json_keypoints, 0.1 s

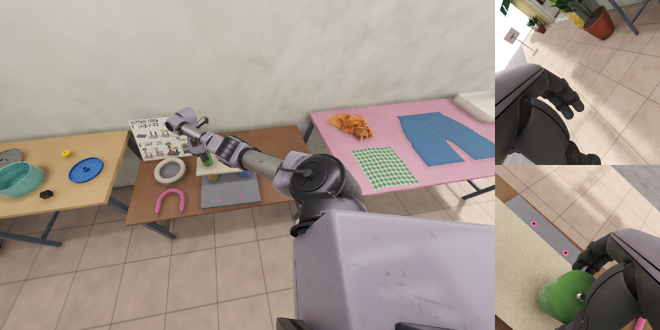R 464 -610 992, 7 -33 -94, -37 86 -34, 70, tips 15 4 125, 24 90 125, 5 89 126, -11 40 66, -27 38 59. L 469 390 978, 15 19 -97, -99 4 -15, 54, tips 16 -12 124, 24 -81 126, 5 -81 125, -11 -40 66, -27 -37 59. Base. Head -84 56. Camera 168 -71 1701, 6 -56 -83, -99 -11 0
{"right": {"points": [455.5, -569.6, 1104.4, 481.3, -648.7, 1006.8, 447.6, -570.5, 976.4], "thumb": [15.1, 4.0, 124.7], "index": [24.4, 89.5, 125.4], "middle": [5.0, 89.3, 125.5], "ring": [-11.3, 39.8, 66.3], "little": [-27.1, 37.7, 59.1]}, "left": {"points": [450.5, 366.6, 1094.7, 432.4, 391.3, 972.9, 505.7, 388.4, 984.0], "thumb": [15.5, -12.2, 124.5], "index": [23.6, -81.5, 125.6], "middle": [5.0, -81.3, 125.4], "ring": [-11.3, -40.3, 65.7], "little": [-27.0, -37.4, 59.5]}, "base": [0.0, 0.0, 0.000], "head": [-1.464, 0.977]}

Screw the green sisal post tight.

{"right": {"points": [444.0, -572.6, 1103.9, 490.3, -642.5, 1006.8, 435.8, -576.6, 975.9], "thumb": [15.7, 3.4, 124.6], "index": [24.3, 89.0, 125.5], "middle": [5.0, 89.5, 125.5], "ring": [-11.3, 39.8, 66.4], "little": [-27.1, 37.7, 59.0]}, "left": {"points": [450.3, 366.8, 1094.7, 432.1, 391.4, 972.9, 505.4, 388.4, 983.9], "thumb": [15.2, -11.8, 124.1], "index": [23.2, -81.5, 125.6], "middle": [5.0, -81.2, 125.4], "ring": [-11.5, -40.2, 65.8]}, "head": [-1.462, 0.977]}
